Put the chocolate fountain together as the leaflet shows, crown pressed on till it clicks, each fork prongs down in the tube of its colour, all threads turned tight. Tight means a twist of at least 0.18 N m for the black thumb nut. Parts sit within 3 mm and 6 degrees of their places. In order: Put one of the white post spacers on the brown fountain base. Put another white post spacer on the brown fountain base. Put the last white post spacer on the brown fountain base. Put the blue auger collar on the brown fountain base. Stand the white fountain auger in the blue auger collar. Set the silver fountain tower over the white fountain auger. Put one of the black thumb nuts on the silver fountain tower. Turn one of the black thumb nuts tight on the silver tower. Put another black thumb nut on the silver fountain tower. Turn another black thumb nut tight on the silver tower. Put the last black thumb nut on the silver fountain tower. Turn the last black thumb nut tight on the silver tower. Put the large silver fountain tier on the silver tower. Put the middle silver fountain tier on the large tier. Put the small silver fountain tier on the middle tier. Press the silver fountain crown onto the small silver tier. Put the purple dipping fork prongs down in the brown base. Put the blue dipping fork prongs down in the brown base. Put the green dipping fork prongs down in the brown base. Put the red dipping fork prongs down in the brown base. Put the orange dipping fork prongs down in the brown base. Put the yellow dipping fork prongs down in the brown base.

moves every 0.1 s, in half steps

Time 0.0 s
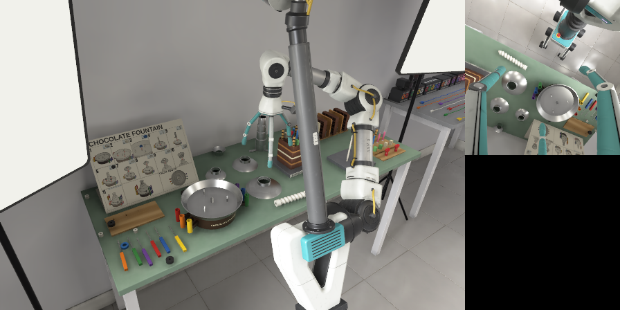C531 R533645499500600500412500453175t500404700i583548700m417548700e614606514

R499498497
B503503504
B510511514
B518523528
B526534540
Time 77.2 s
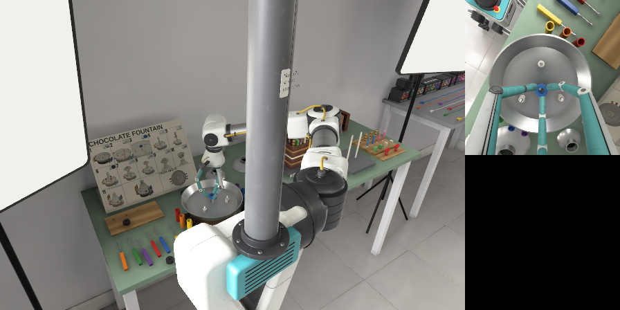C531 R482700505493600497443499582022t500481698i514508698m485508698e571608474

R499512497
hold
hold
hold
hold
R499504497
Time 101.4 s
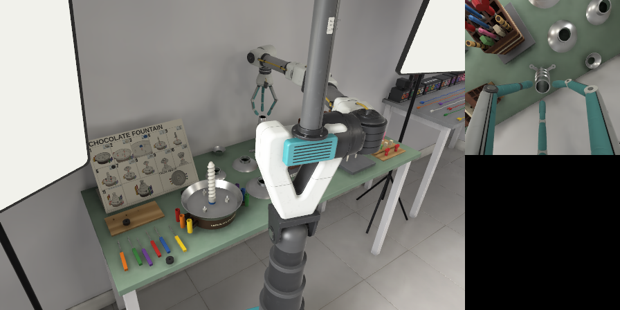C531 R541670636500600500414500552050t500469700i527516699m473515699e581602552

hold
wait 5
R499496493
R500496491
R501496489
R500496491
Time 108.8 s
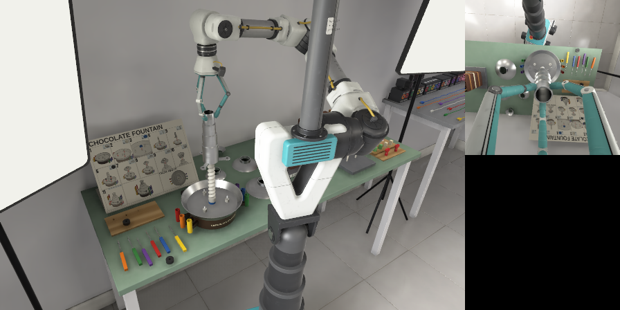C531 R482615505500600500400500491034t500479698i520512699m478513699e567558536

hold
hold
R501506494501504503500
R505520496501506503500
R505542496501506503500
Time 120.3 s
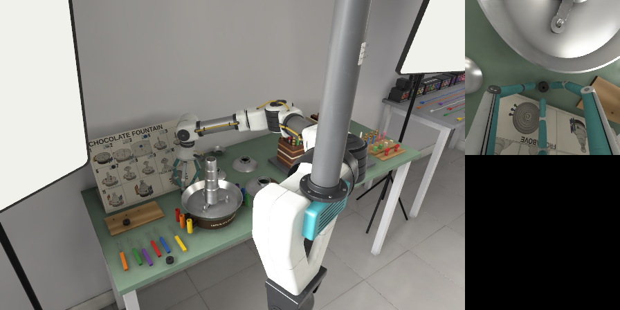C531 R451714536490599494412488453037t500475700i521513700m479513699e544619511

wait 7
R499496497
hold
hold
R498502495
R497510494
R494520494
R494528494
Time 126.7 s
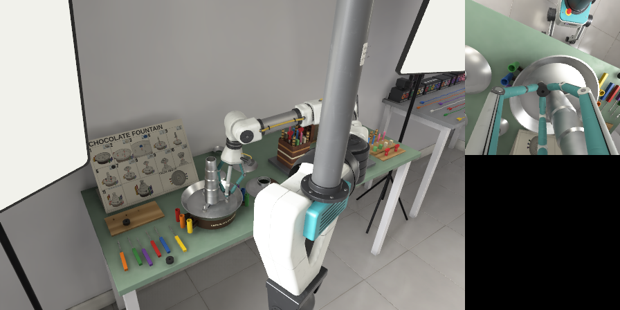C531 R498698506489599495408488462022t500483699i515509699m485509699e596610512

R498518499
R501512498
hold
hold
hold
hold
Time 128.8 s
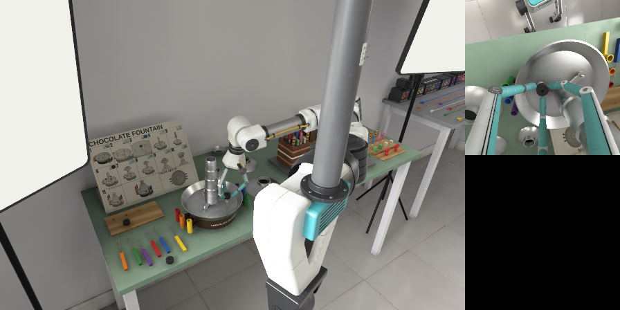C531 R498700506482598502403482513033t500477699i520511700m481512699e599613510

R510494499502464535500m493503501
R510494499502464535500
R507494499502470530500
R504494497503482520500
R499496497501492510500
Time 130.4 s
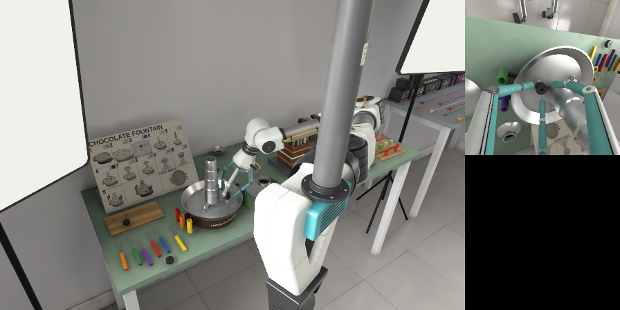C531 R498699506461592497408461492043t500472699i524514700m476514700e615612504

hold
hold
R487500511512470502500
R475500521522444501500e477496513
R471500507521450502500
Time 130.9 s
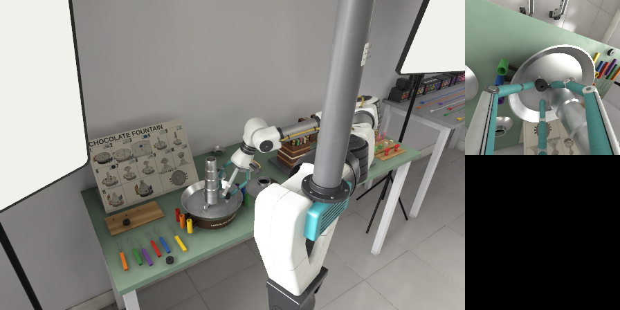C531 R495699508461592497412462472043t500472699i524514700m476514700e613612505

R479498484509478500500
R495496475491520500500
R507496479479554498500
R503498481468576496500t500503500
R494500478465580497500t500505500
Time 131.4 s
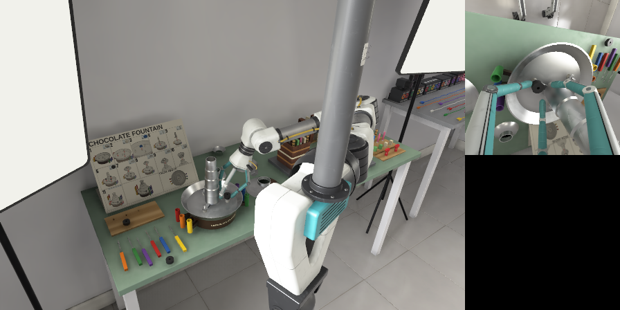C531 R495699506462592497408462498046t500467700i524514700m476514700e611612506

R493498471475560500500
R504496468488530501500t500507499
R520494488506484501500t500508499
R530496516521446502500t500503499
R510498537532422504500t500499500
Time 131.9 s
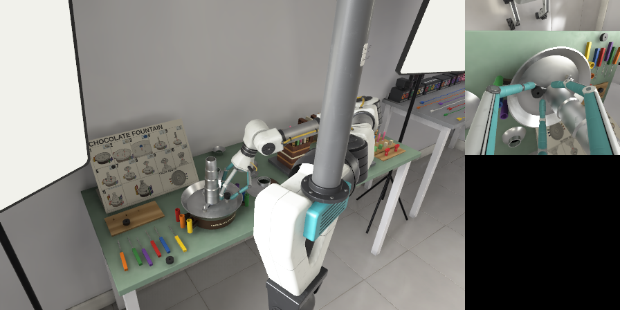C531 R496699504461592497408462505042t500474699i524514700m476514700e614612504

R484498539535418503500t500497500e485494508
R472498514524442502500e473498513
R475498487509476500500e481496510
R494498477492520498500
R507496479479554498500
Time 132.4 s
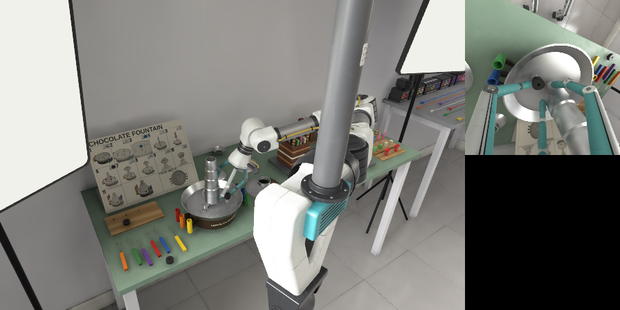C531 R494699507462592497411462474046t500468700i524514700m476514700e611611506

R503498481470576497500t500503500
R494498478467580498500t500505500
R493498471475560500500
R504498468486530501500t500508499
R520496488505486503500t500508499
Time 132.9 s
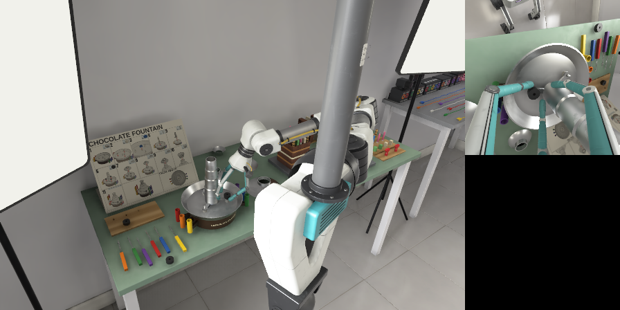C531 R494699503461592497409462518043t500473700i524514700m476514700e611612506

R530496516521448502500t500504499
R511498538533422502500t500499500
R484498539535418503500t500497500
R470498513524442502500
R475498487511476501500
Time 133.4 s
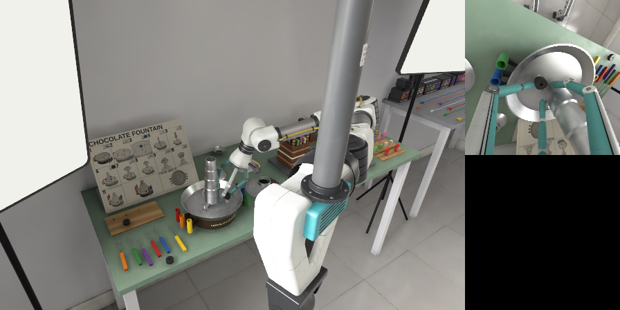C531 R494699508461592496413462469043t500472699i524514700m476514700e612612505

R494498477492520498500
R507496479479554498500
R504498480468576496500e508494498
R494500478467580498500t500505500
R493498471475560500500t500506499
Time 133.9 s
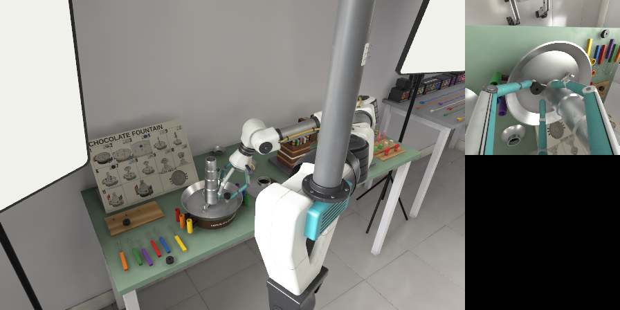C531 R494699505462592498408462510047t500466700i524514700m476514700e611612506

R502498467487530500500t500507499
R520496488506486501500t500508499
R530496516521448502500
R511498538532422504500t500499500
R484498539535418503500t500497500
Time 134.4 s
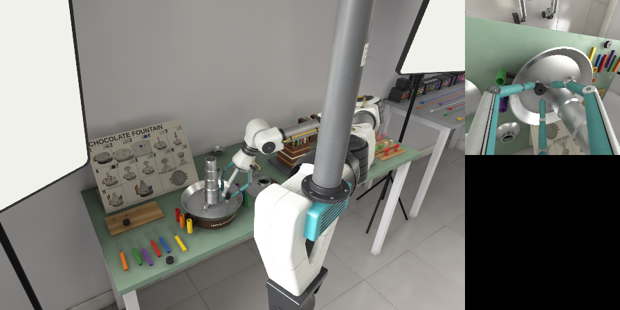C531 R497699507461592497409461485042t500474699i524514700m476514700e614612504

R470498513524442502500
R475498487511476501500
R494496477492520498500
R507496479479554498500
R503500481467574498500
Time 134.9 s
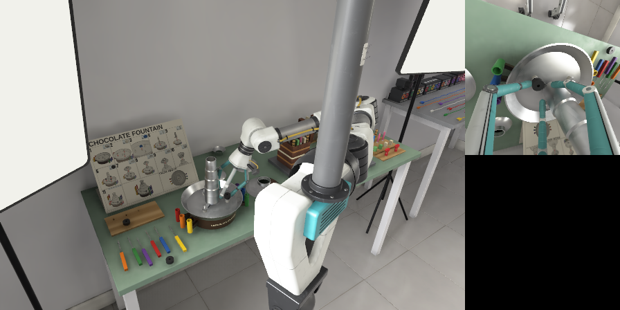C531 R494699507462592498409462485046t500468700i524514700m476514700e611612506

R494500478467580498500t500505500
R494498469473560499500t500506499
R502498467487530500500t500508499
R516496488506484501500t500508499
R526496514521452502500
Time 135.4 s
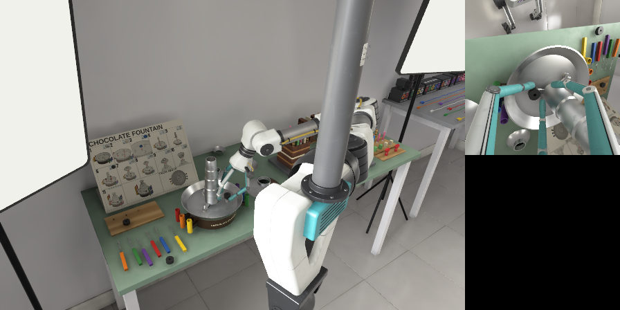C531 R495699503462592497408462511042t500475699i524514700m476514700e612613505

R522496523520452502500t500498500
hold
hold
Rt500499500
hold
hold
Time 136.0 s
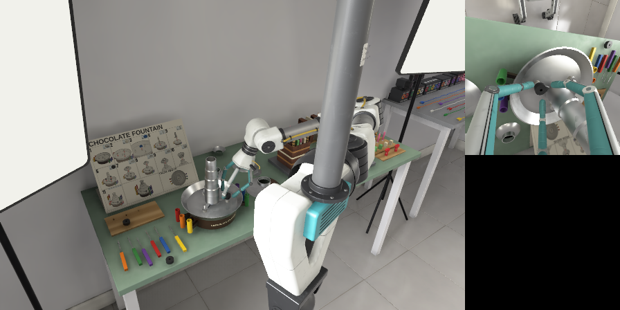C531 R497699506462592497408461492043t500472699i524514700m476514700e615612504

R487500511512470502500e490490506
R476502523523446503500e478494511
R472500510521450502500
R480500487511478501500
R495498475492520498500
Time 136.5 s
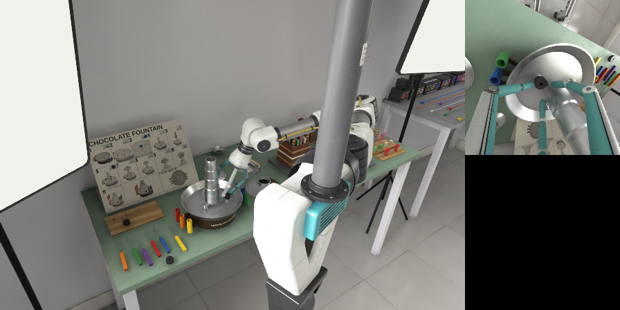C531 R494700508461592497414462467044t500472699i524514700m476514700e611612506

R507496479479554498500
R503498481468576496500
R495498479467580498500t500504500
R495496472475560500500t500505500
R504496468487530500500t500507499
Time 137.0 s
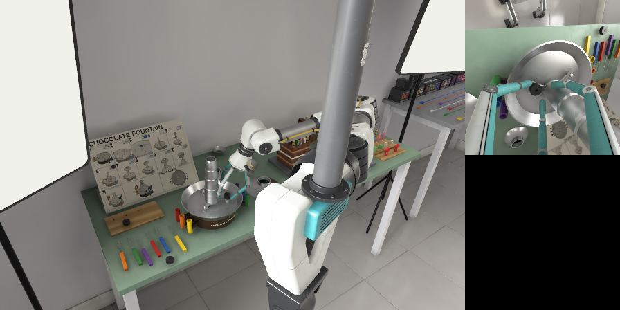C531 R494700505462592497408463514046t500467700i524514700m476514700e611613506

R519496490506484501500t500508499
R529496518521446502500t500503499
R510498537532422504500t500499500
R484498539535420503500t500497500
R472498514524442502500
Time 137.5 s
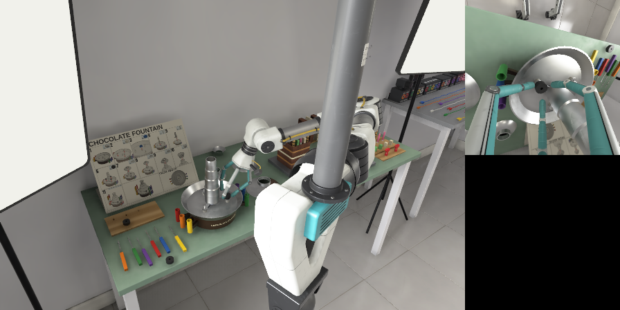C531 R496699508461592497410461478043t500473699i524514700m476514700e613612505

R475498487511476501500
R494496477493520501500e500494500
R507496479479554498500
R503498481468576496500
R495500479465580497500t500504500
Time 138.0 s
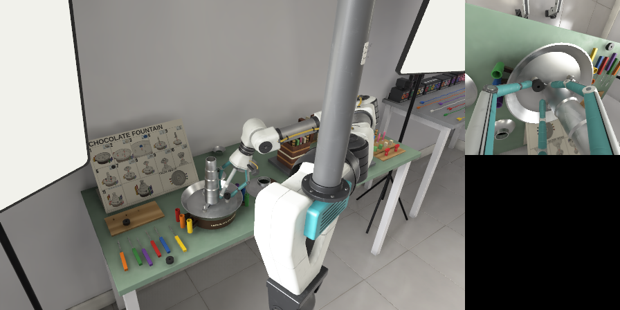C531 R494699507461592497409461485046t500468700i524514700m476514700e612612506

R495500472473560499500t500505500
R504498468487530500500t500507499
R518496487506484501500t500508499
R528496515523448503500t500504499
R510498537532422504500t500499500
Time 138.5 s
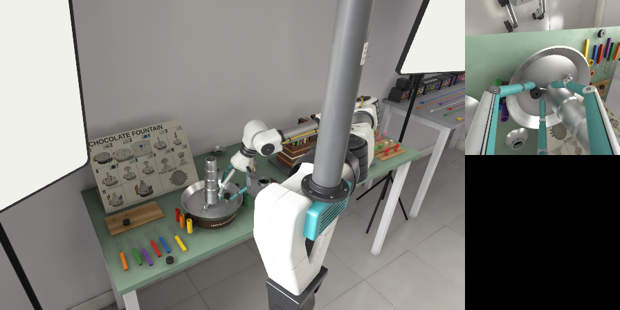C531 R496699504461592497408462505041t500475699i524514700m476514700e614612504

R485500540535418503500t500497500
R472498514524442502500
R475498487511476501500
R494496477492520498500
R507496479479554498500
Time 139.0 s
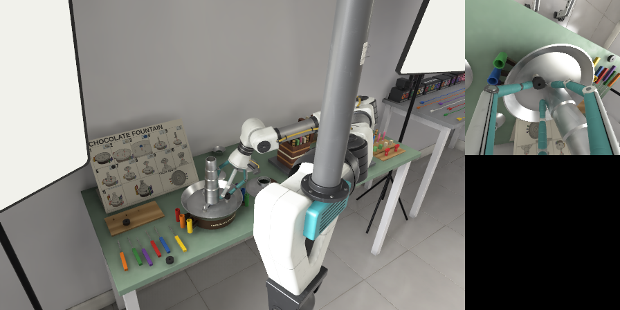C531 R493699507461592497412462470045t500470700i524514700m476514700e611613506

R503498481468576496500
R494500478467580498500t500504500e502496501
R496498470475560500500t500505500e501500498
R504498468487530500500t500507499e512496495
R520496488506484501500t500508499
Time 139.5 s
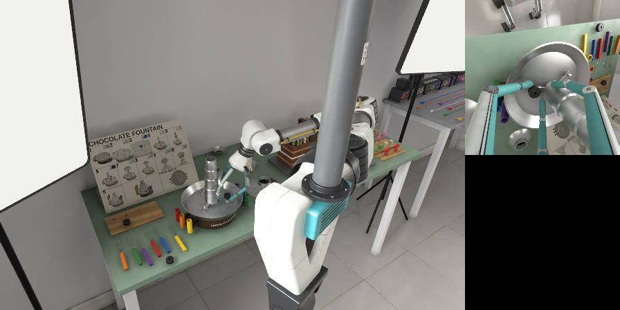C531 R494699503462592497409463518044t500471700i524514700m476514700e611613505

R529496518521446502500t500504499
R510498537532422504500t500499500
R484498539535420503500t500497500
R470500513524442502500
R475498487511476501500
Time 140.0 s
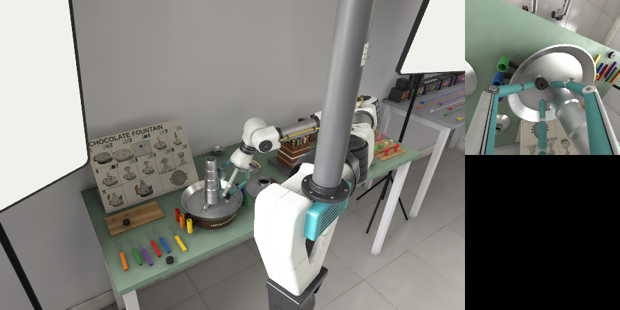C531 R494699509461592497413462469043t500472699i524514700m476514700e612612505

R494498477491520500500
R507496479479554498500
R504498480468576496500
R494498478467580498500t500504500
R495498472475560500500t500505500
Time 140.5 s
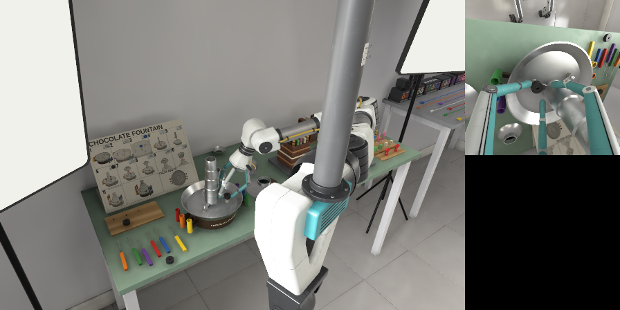C531 R495699506462592498408462505047t500467700i524514700m476514700e611613506

R504498468487530500500t500507500
R515498490506484501500t500507499
R524498515520452502500
R521498520520452502500t500499500
R513496514t500498500
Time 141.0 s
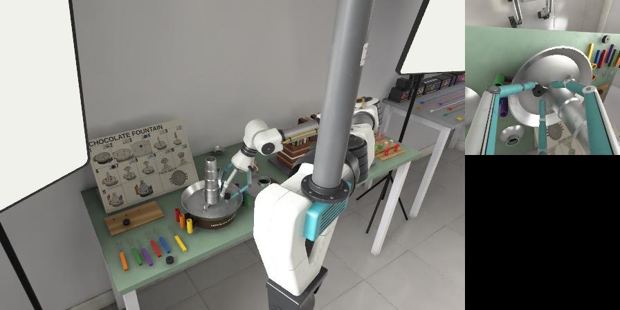C531 R497699505462592497408462497042t500474699i524514700m476514700e614613504

hold
Rt500499500
hold
hold
R486500513512470502500e490492506
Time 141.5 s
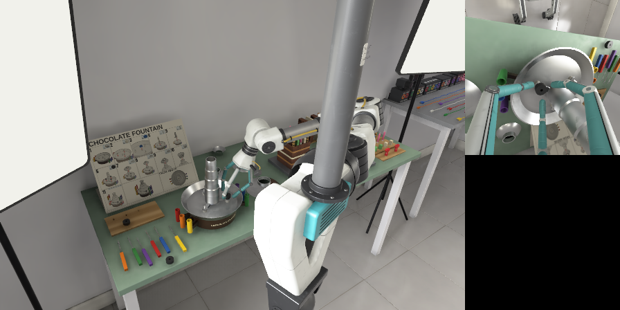C531 R498699506462592497408461492043t500472699i524514700m476514700e615612504

R473500524523446503500
R471500512521450502500
R480500487509478500500
R496498478492520498500
R507496479479554498500
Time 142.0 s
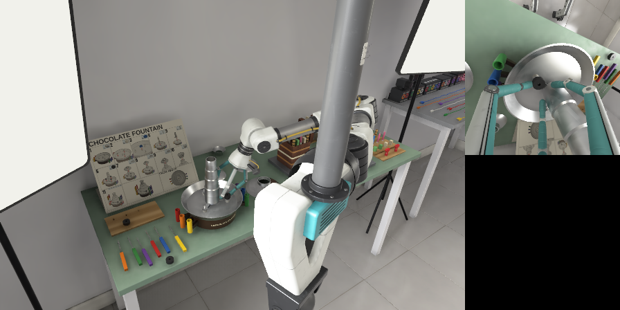C531 R494700507461592497411462474045t500470700i524514700m476514700e611612506

R503498481468574496500
R495498479467580498500
R496498470473560499500t500505499
R502498467487530500500
R518496487506484501500t500507499
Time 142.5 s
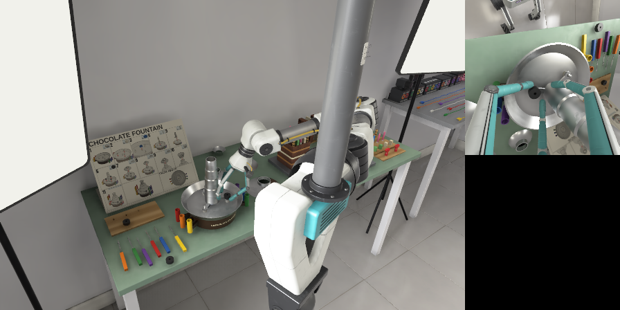C531 R495700503462592497409463518043t500472699i524514700m476514700e611613505

R527496517523448503500
R511498538532422504500t500499500
R485498540535418503500
R472500514524442502500
R475498487511476501500
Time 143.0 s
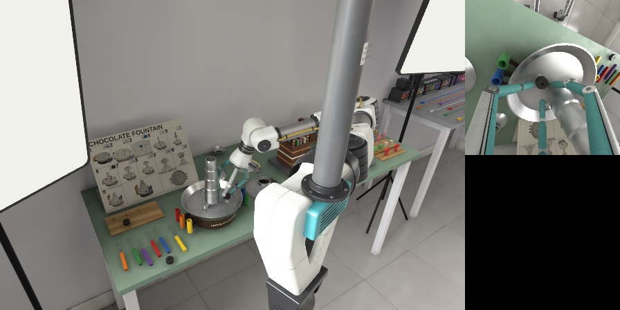C531 R494700509461592497413462467043t500472699i524514700m476514700e612613505

R494498474492520498500e496496503
R507496479479554498500
R503498481467576498500
R494498481467580498500
R495498472473560499500t500505500
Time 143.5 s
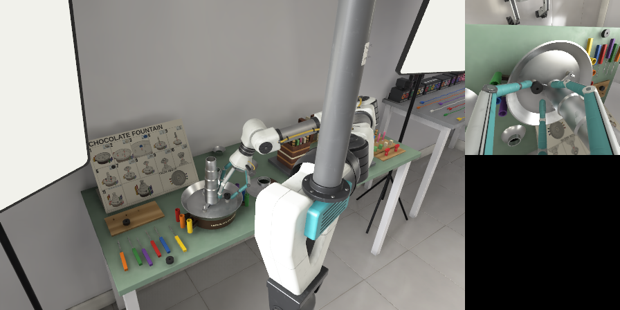C531 R495700506462592497408462510047t500467700i524514700m476514700e611613506

R502498467487530500500t500506500
R518498487506484501500t500507500
R527496517523448503500t500505499
R511498538532422504500t500499500
R484498539535418503500
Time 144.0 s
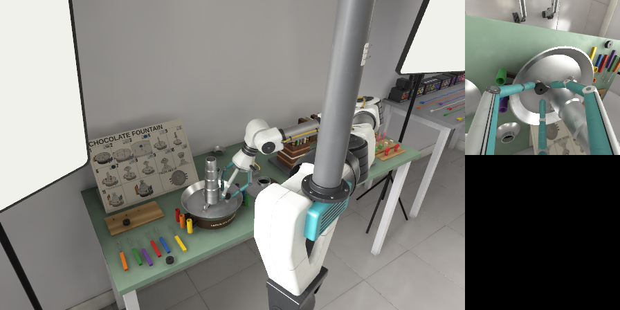C531 R497700507461592497409461485042t500473699i524514700m476514700e614612504

R472498514524442502500
R475498487511476501500t500499500
R495498475492520498500
R507498479479554498500e511492497
R503498481467576498500e504496497
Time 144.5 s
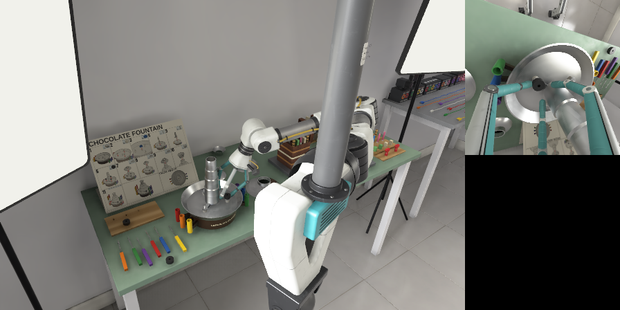C531 R495700507462592497409462485046t500469700i524514700m476514700e611613506

R494498481467580498500
R495498472473560499500t500505499
R502498467487530500500t500507499
R518496487506484501500t500508499
R528496515523448503500
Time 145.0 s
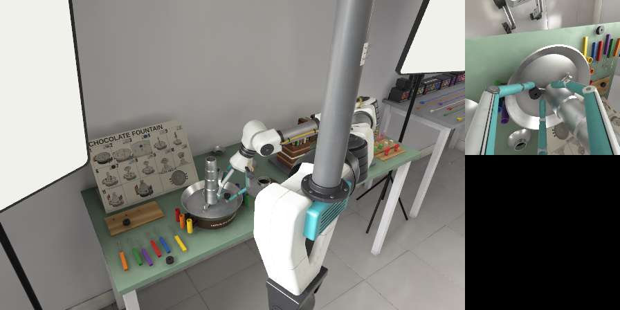C531 R496700503462592497408462511042t500474699i524514700m476514700e612613505

R510498537532422504500t500499500
R484498539535418503500
R471498516524442502500
R477498488511476501500t500499500
R495498475492520498500
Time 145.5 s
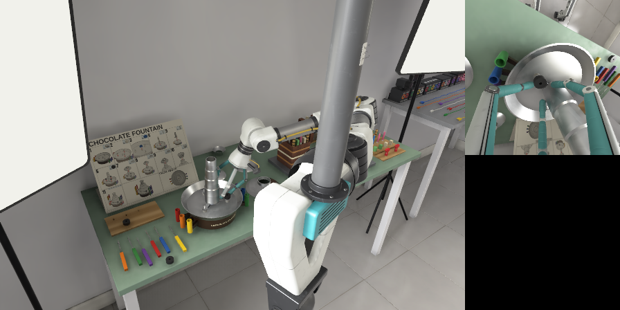C531 R493700508461592497413462467044t500472699i524514700m476514700e611613506

R508496477479554498500
R503498481468576496500
R494500481467580498500e500500500
R495498472473560499500t500504500e500496500
R502498467486530501500t500506500
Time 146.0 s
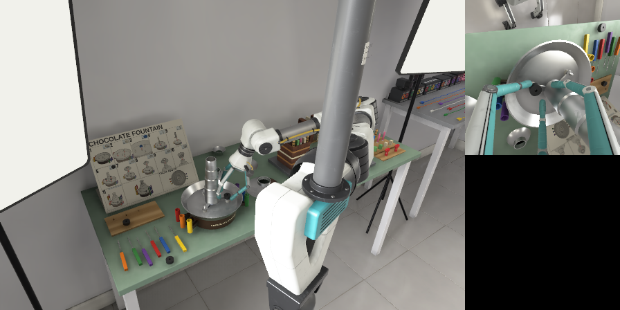C531 R494700504462592497409463517046t500468700i524514700m476514700e611613506

R514498487505484503500t500507499
R525496513521452502500t500505499
R522496523520452502500t500499500
hold
R503498504504490500500
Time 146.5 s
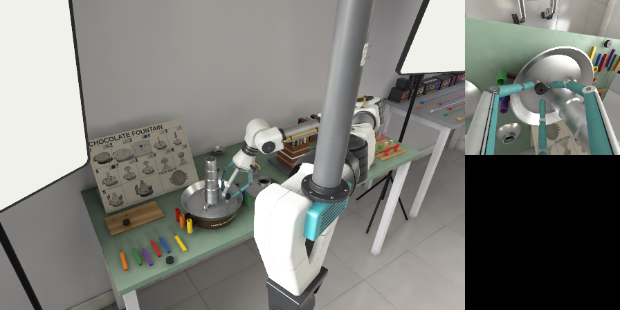C531 R497699506461592497408461493043t500472700i524514700m476514700e615612504

hold
hold
hold
R489500512513470500500
R476502523524446502500
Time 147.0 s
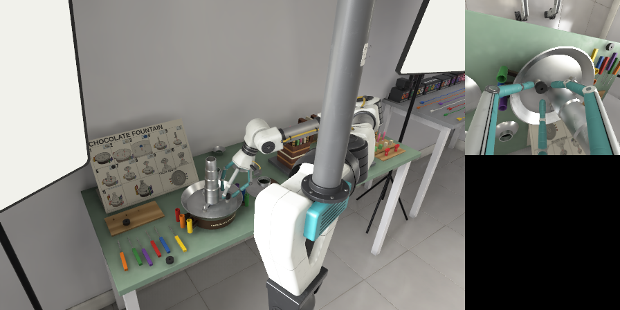C531 R497700507461592497409461483043t500472700i524514700m476514700e614612504

R472500510521450502500
R478498486509478500500
R495496475491520500500
R507496479479554498500
R505498482467576498500
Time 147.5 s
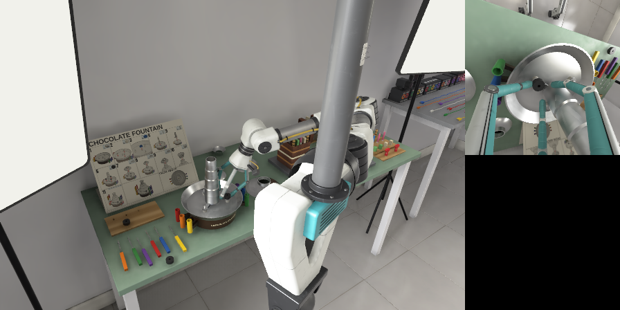C531 R495700507462592497409462485045t500469700i524514700m476514700e612613505

R494498481467580498500
R495500472473560499500t500504499
R502498467487530500500t500506499
R518496487506484501500t500507499
R529496518523448503500
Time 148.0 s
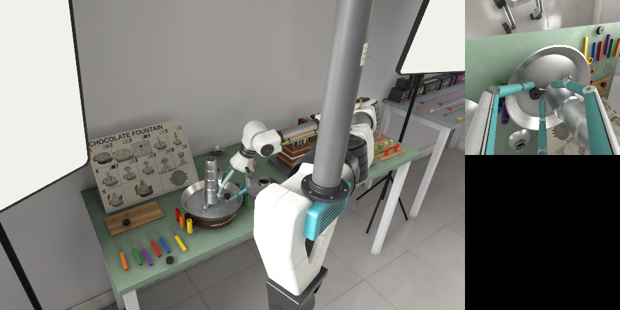C531 R495700503462592497409462515043t500473699i524514700m476514700e612614505

R511498538532422504500t500499500e512484495
R484498539535418503500e485494508
R470498513524442502500t500498500e475496513
R475498487512476499500e482506508
R494496477492520498500e500504500
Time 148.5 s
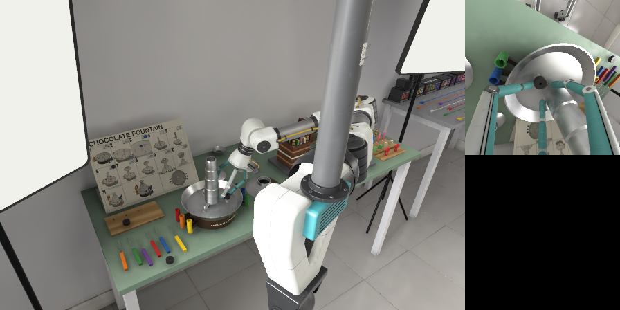C531 R493700508461592497413463467044t500471699i524514700m476514700e611612506

R507496479479554498500e512500495
R505498482467576498500
R494500481467580498500
R495500472473560499500t500504500
R502498467487530500500t500506500
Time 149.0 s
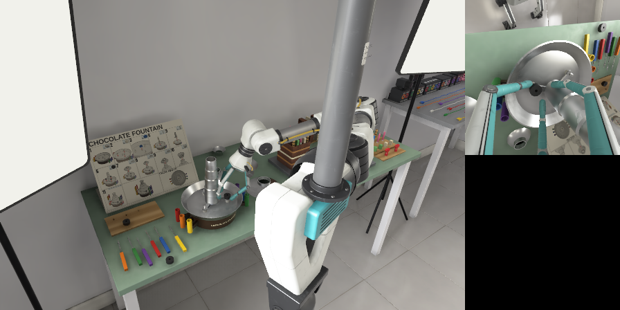C531 R494700504462592497409463517046t500469700i524514700m476514700e611613506

R518498487506484501500t500507499
R529496518523446503500
R511498538532422504500t500499500
R484498539535418503500
R470498513524442502500t500498500
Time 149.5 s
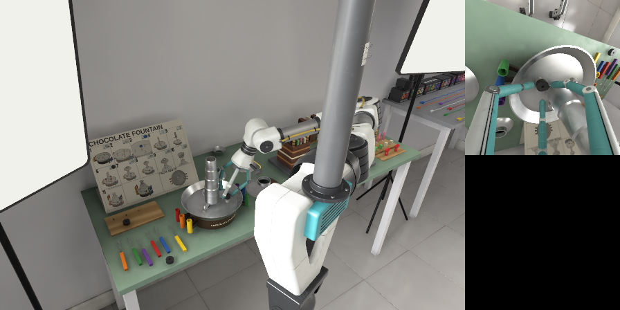C531 R495700509461592497412462472043t500473699i524514700m476514700e613612504

R475498487511476501500t500499500
R494496477491520500500
R507496479479554498500
R503498481468576496500
R494498481467580498500e497498501
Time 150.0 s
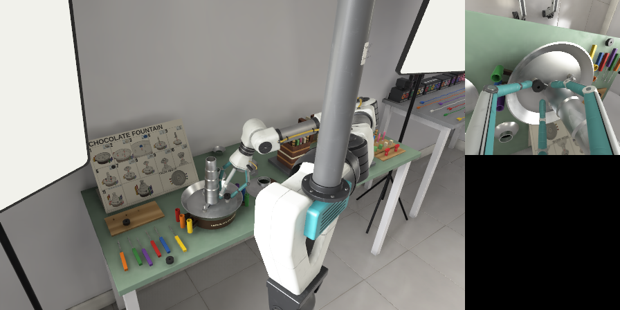C531 R495700507462592497408462498046t500468700i524514700m476514700e612613505

R495500472473560499500t500505500
R504498468487530500500t500506499
R518498487506486501500t500507499
R528496515523448503500t500505499
R510498537532422504500t500499500
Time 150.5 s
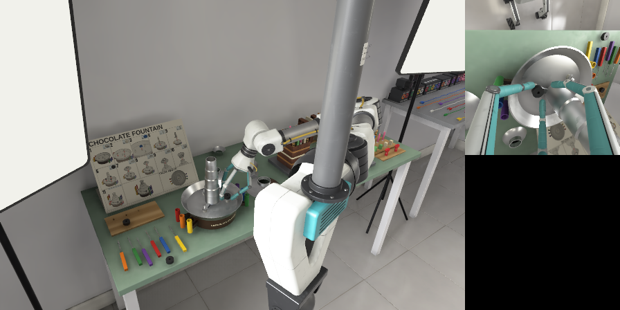C531 R497700505461592497408461499042t500474699i524514700m476514700e614612504

R484498539535418503500
R472498514524442502500
R477498488511476501500
R495496475492520498500
R507496479479554498500
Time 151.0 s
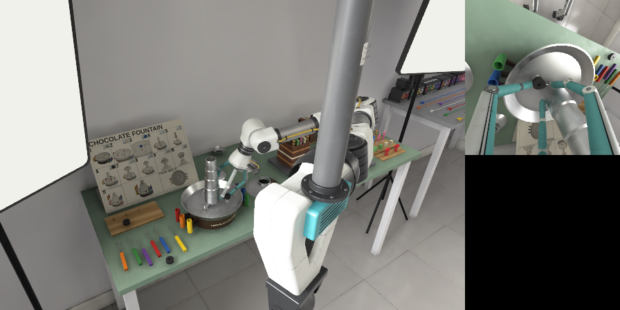C531 R494700507461592497411462474045t500469700i524514700m476514700e611613506

R503498481468574496500
R494500481467580498500
R495500472473560499500t500504500
R502500467487530500500t500506500
R514496487505484503500t500507499
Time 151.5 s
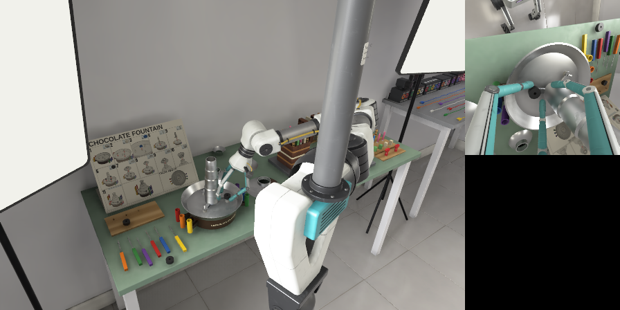C531 R494700503462592497409463518043t500472700i524514700m476514700e611614505

R525496513521452502500
R523496521520452502500t500499500
hold
R503498504
R500498500502498501500t500499500
